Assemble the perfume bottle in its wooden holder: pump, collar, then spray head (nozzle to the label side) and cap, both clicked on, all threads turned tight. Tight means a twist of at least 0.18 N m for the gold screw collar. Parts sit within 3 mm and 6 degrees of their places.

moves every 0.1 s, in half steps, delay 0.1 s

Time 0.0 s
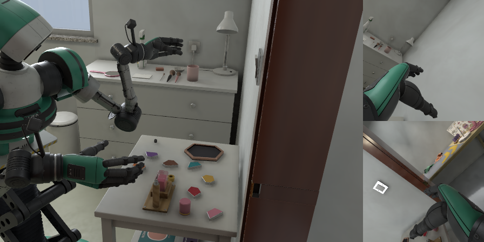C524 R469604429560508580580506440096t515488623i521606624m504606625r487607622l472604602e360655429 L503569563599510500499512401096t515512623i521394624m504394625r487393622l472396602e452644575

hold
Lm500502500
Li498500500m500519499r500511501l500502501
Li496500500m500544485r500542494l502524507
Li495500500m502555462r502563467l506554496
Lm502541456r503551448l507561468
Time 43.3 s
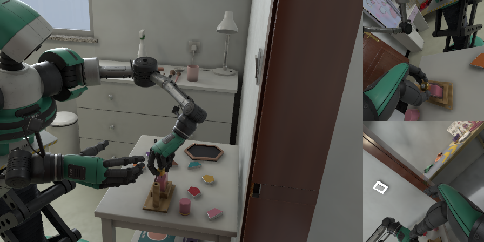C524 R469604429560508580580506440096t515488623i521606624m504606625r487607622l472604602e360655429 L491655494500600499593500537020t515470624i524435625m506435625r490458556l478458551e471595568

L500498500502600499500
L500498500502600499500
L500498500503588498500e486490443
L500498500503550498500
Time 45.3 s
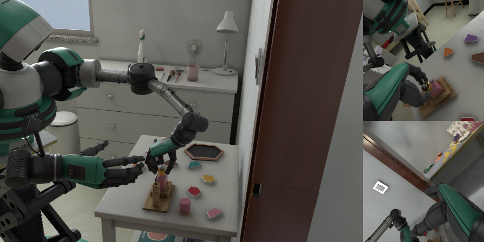C524 R469604429560508580580506440096t515488623i521606624m504606625r487607622l472604602e360655429 L491655493500600500599500484026t515473624i524432625m506433625r490457555l478458551e470595553

L498498501498400501500t500501500m500498500r500502502l500502502
L498496501498398501500e493490603
L497498502500398500500r500501502
L497500502500400500500r500500501l501500501
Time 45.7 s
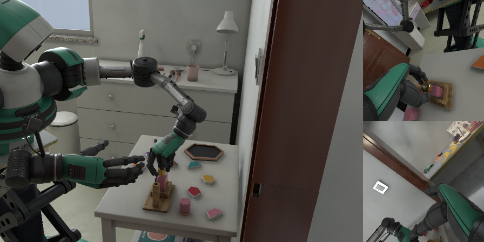C524 R469604429560508580580506440096t515488623i521606624m504606625r487607622l472604602e360655429 L491655494500600501582500557029t515475624i524431625m506431625r490459557l478459552e470594573

L498500501499400498500r500500501e476482583
L497500499499400498500
L496498498497410499500
L497498499497420499500r500500502l500500502e482470532
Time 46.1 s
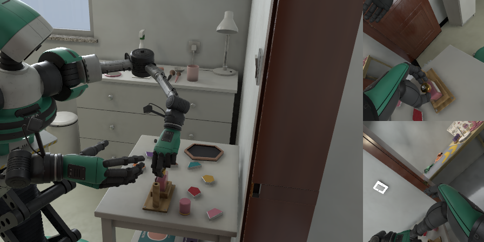C524 R469604429560508580580506440096t515488623i521606624m504606625r487607622l472604602e360655429 L491655494500600501521498598029t515475624i524431625m506430625r490459558l479459553e465590591

L497500499500426500500
L497500499500428500500e491484512
L497502499500428500500t500501500i500499500r500500502l500500502e498516508
L500500500502422499500e506530499
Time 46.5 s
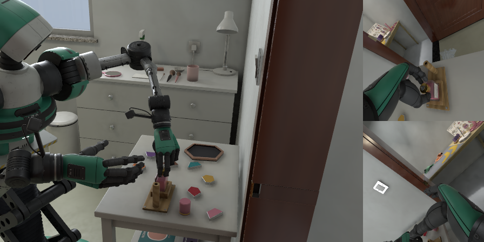C524 R469604429560508580580506440096t515488623i521606624m504606625r487607622l472604602e360655429 L491655494499600500465499594029t515475624i524431625m506430625r490459560l478459555e463585596

L503500501502410499500r500500502
L502498499501402497500r500500502l500500502
L501496497501400497500
L500500500502400499500r500500502e525488414
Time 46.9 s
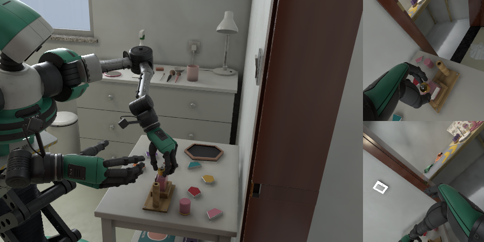C524 R469604429560508580580506440096t515488623i521606624m504606625r487607622l472604602e360655429 L491655494499600499415500553031t515476624i524431625m506430625r490459563l478460557e465589591

L500500500503398501500r500500502l500500501
L500500500504398500500e517492398
L500504500505400501500r500501501e512498404
L500500500503400501500r500501501l501501501
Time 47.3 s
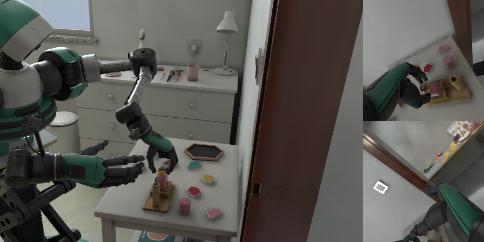C524 R469604429560508580580506440096t515488623i521606624m504606625r487607622l472604602e360655429 L491655493500600499402500480031t515476624i524431625m506430625r490459565l478460558e470587573

L498500501503400501500e498498417
L497500502504400502500e488466411
L497498499504400502500e481458415
L499496498503422501500e484474439
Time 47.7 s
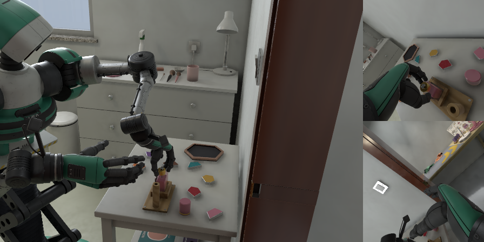C524 R469604429560508580580506440096t515488623i521606624m504606625r487607622l472604602e360655429 L491655494500600499442499418031t515476624i524431625m506430625r490460566l479461559e469585555

L500498500501462502500
hold
hold
hold
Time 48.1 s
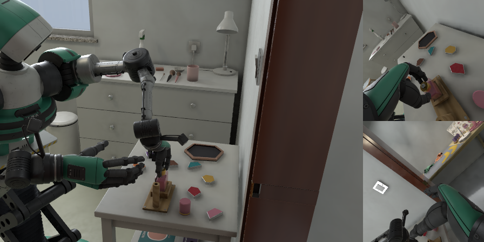C524 R469604429560508580580506440096t515488623i521606624m504606625r487607622l472604602e360655429 L491655493500600500475500403031t515476624i524431625m506430625r490460566l479461559e467582547

hold
hold
L499502498
hold
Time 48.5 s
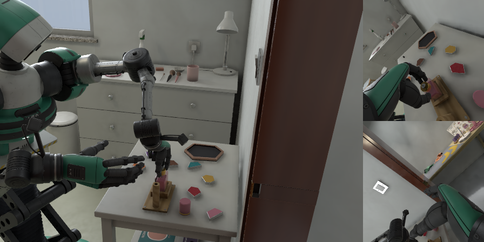C524 R469604429560508580580506440096t515488623i521606624m504606625r487607622l472604602e360655429 L491655493500600500474500403031t515476624i524431625m506430625r490460566l479461559e467582547

hold
hold
L499498503t500496501i500504501m500505500
hold
L499500503500502500500t500495500i500505500m500505500
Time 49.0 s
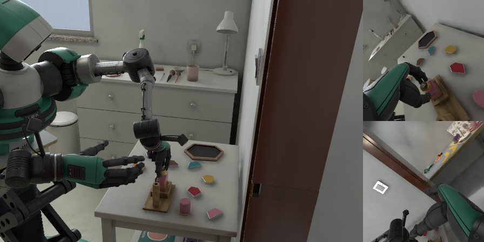C524 R469604429560508580580506440096t515488623i521606624m504606625r487607622l472604602e360655429 L491655493500600500474500403027t515474625i524432626m506433626r490460566l479461559e467582547

L500500500500504500500t500494500i500507500
L500500500500506500500t500494500i500507500m501500500
L500500500500510500500t501496499i499503499m500502499
L498500501500520500500t501491497i498504498m500505498r500500498l500500498
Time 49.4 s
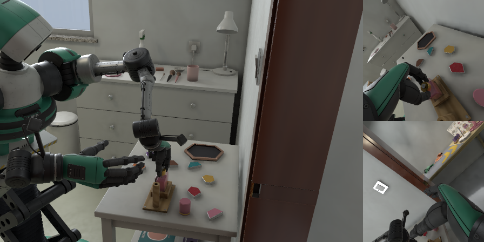C524 R469604429560508580580506440096t515488623i521606624m504606625r487607622l472604602e360655429 L491655494500600500471500404021t515471625i525436627m506435626r490460566l479461559e467582548

L498500501500536500500t501487495i498506497m500507497r500500497
L500500500500562500500t500491497i499505498m500504498l501500497e500476531
L500498500499586498500r500500497
L498498501499596498500t500491498m500504499r500500497l501499498
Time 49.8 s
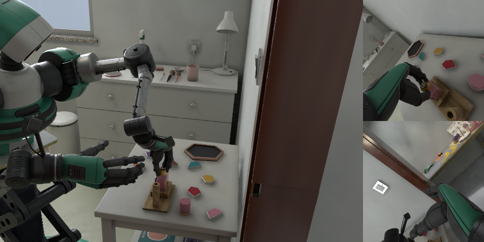C524 R469604429560508580580506440096t515488623i521606624m504606625r487607622l472604602e360655429 L491655494500600500438500421020t515471624i524436625m506436625r490460563l479461557e468579551

L498498501498598501500t500489497i499506498l500500498e499482571
L498500501498598501500t500488497m500505499r500500497l500500498
L497500499498598501500i499507498m500506498l500500498e492490587
L497500499498598501500t500488497r500499497l500499498e493520596
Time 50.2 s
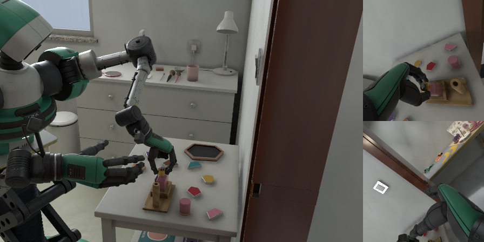C524 R469604429560508580580506440096t515488623i521606624m504606625r487607622l472604602e360655429 L491655494500600500401500484020t515470624i524435625m506436625r491460560l479460554e468575567

L497498499497598499500l500499498
L498500501497598499500
L498500501498596501500r499499499l500499499e482534579
L498500501498588501500
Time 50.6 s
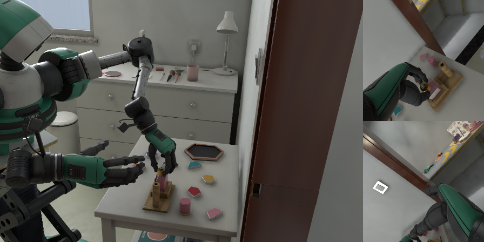C524 R469604429560508580580506440096t515488623i521606624m504606625r487607622l472604602e360655429 L491655494500600501417500556019t515470624i524436625m506436625r491459557l479459552e465579587

L498500501498580501500
L500500500498576501500r500499499l500500499
L502500499498574501500
L502500499498572501500
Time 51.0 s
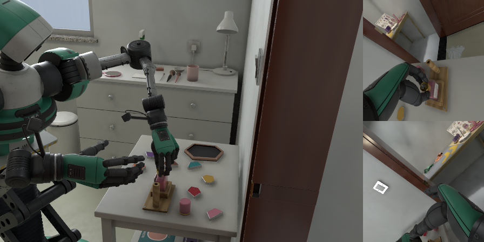C524 R469604429560508580580506440096t515488623i521606624m504606625r487607622l472604602e360655429 L491655494500600501463499593019t515471624i524436625m506436625r490458556l478458551e463584596

L501500502498574501500
L501498502498578501500
L500498500498584501500
L499498498498592501500
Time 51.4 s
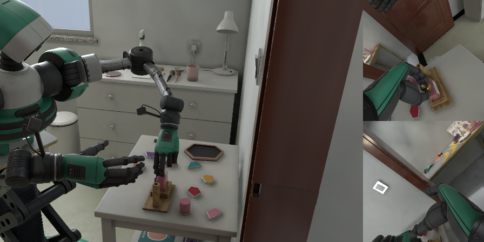C524 R469604429560508580580506440096t515488623i521606624m504606625r487607622l472604602e360655429 L491655494500600501519499598020t515471624i524436625m506436625r490458556l478459551e465589593

L499498498497598499500e526516423
L500498500497600499500
L500498500500600500500
L500498500502600499500e512504397
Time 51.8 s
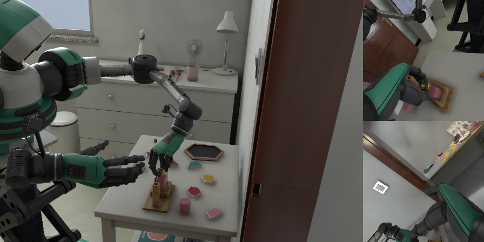C524 R469604429560508580580506440096t515488623i521606624m504606625r487607622l472604602e360655429 L491656494500600499579501561020t515471624i524436625m506436625r490458556l478459551e469594578

L502498499502600499500
L502498499502600499500
L500500500502600499500e491496412
L500498500501598497500
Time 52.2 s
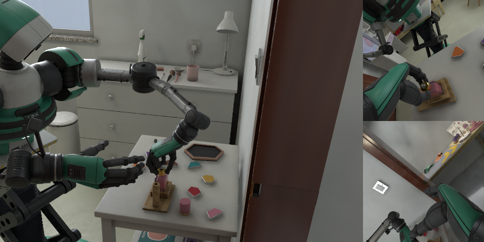C524 R469604429560508580580506440096t515488623i521606624m504606625r487607622l472604602e360655429 L491656494499600499600501490020t516471624i524436625m506437625r490458556l478459551e470596557

L500498500501586497500
L501498502503550498500t497487496m500502499r500499500
L501498502503518498500
L501498502
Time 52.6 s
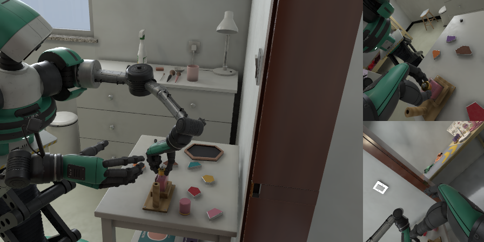C524 R469604429560508580580506440096t515488623i521606624m504606625r487607622l472604602e360655429 L491656494499600499583500444019t518470624i524435625m506438625r490457556l478459551e469595546

hold
Lt495488496
hold
L499496503
Lt494488496
L501496502
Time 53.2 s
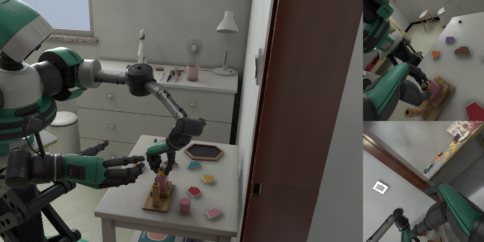C524 R469604429560508580580506440096t515488623i521606624m504606625r487607622l472604602e360655429 L491655494500600500583500444019t517470624i524435625m506438625r490457556l478459551e469595546

hold
hold
L498498501500496500500t495490497
L498498501500492500500t498495499i500503500m500501500
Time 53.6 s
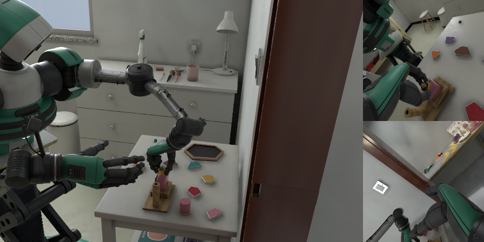C524 R469604429560508580580506440096t515488623i521606624m504606625r487607622l472604602e360655429 L491655494500600500583500444019t516470624i524435625m506437625r490457556l478459551e469595546

L499496503500484500500t501500500i500499500m500499500
L501496502500474500500t500501500e503494512
L500498500500452500500t500501500i500498500m500498500
L498498501500432500500t500502500i500498500m500498500
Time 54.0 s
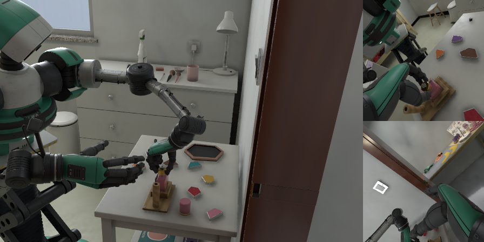C524 R469604429560508580580506440096t515488623i521606624m504606625r487607622l472604602e360655429 L492655494500600500591500459023t516472624i524433626m506436625r490457556l478459551e469594548

L498498501500424500500t500503500i500496500m500496500
L499500503500422500500t500507500i500495500m500493500r500502503l500501504e506498567
L498500501500422500500r500503504l500501503
L498498501500426500500t500504500r500502506l501502506
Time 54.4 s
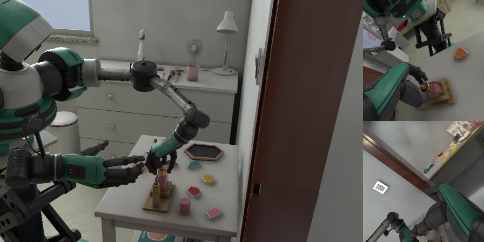C524 R469604429560508580580506440096t515488623i521606624m504606625r487607622l472604602e360655429 L492655494500600501599500515033t516477625i524429626m506430625r490458558l478459553e471595559

L498500501498454501500l500500503
Ll500500503
Lt499500500r500500502l500500502
L499500498500498500500r500500502
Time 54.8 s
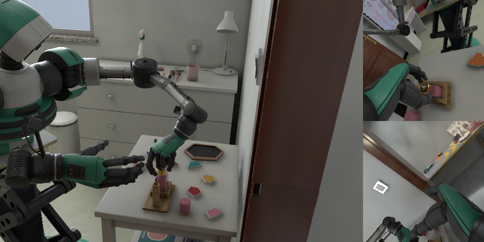C524 R469604429560508580580506440096t515488623i521606624m504606625r487607622l472604602e360655429 L491655494500600500591500541037t516480625i524428626m506428625r490460563l478460557e471595569

Lr500500502
Lr500500502l501500501
Lt500497500i500504500m500503500l501501501
L503500501t500494500i500506500m500505500
Li500507500l500500501
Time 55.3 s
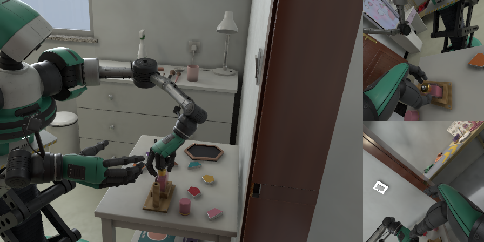C524 R469604429560508580580506440096t515488623i521606624m504606625r487607622l472604602e360655429 L491655494500600500591500542036t515479625i524428626m506428625r490460566l479461559e471595569

L503500501t500495500i500507500m500505500
Lt500495500i500507500m500505500
Lt500495500i500502499m500505500
Lt500500499i499501499m500505500
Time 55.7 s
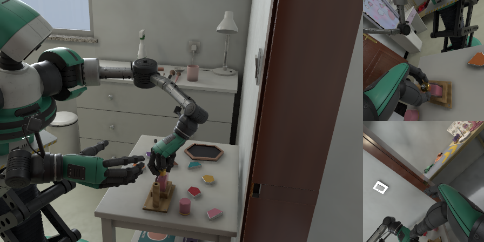C524 R469604429560508580580506440096t515488623i521606624m504606625r487607622l472604602e360655429 L492655494500600500591500542023t515473625i524436626m506435625r490460566l479461560e471595569

Lt501494498i499506498m500502499
Lt501485495i498511497m500505497r500500498l500500498
Lt502480494i498512497m500507496r500500497l501500497
hold
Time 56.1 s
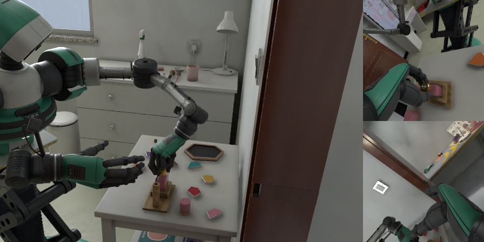C524 R469604429560508580580506440096t515488623i521606624m504606625r487607622l472604602e360655429 L492655494500600500591500542020t515472624i524438625m506437625r490460565l479461559e471595569

L500498500500510500500r500500497l501499497
L500498500500526500500t501482495r500500497e500494474
L500500500500538500500t501481494i498512496m500507497l500500498
L500500500499542498500t501479493i498514496m500508497r500500497l500500498
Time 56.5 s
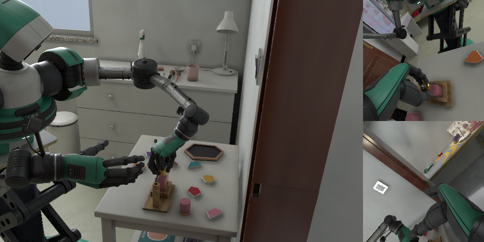C524 R469604429560508580580506440096t515488623i521606624m504606625r487607622l472604602e360655429 L492655494500600500595500530019t516471624i524437626m506437625r490460561l479460555e471595566

L500500500499542498500t499476492i498515495m500509496l500500498
L501500502500542500500t498475491i498516494m500510496r500499497l500499498
L500500500500532500500l500499498
L500500500502516499500
